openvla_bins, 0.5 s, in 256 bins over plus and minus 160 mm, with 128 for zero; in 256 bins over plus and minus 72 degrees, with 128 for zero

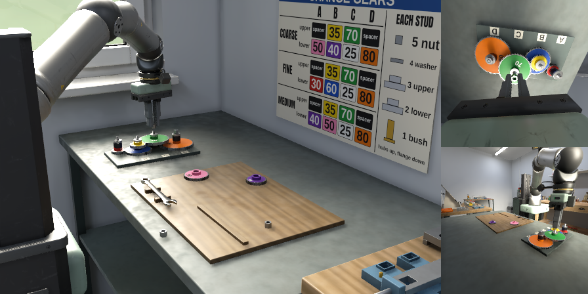R -198 -73 1546, 1 95 31, -78 21 -60, 12. Base. Camera 506, -1 -95 -32

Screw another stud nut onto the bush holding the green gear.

128 132 130 128 128 128 0 128 128 128
